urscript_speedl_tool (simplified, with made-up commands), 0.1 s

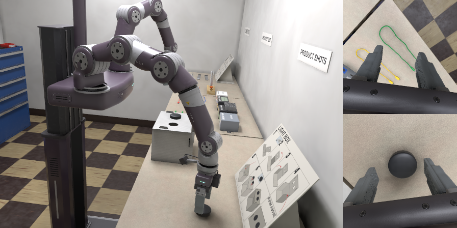R 148 601 831, -1 100 1, 37 0 93, 80. L 10 409 1705, 1 100 0, -54 0 84, 58. Base. Camera 651, 2 33 94, 100 -7 0

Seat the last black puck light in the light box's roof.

right: speedl(in_tool([0.000, 0.000, 0.000, 0.00, 0.00, 0.00]), a=5)
right: rq_move(37)
left: speedl(in_tool([0.000, 0.000, 0.000, 0.00, 0.00, 0.00]), a=5)
left: rq_move(98)
set_base([0.000, 0.000, 0.00])
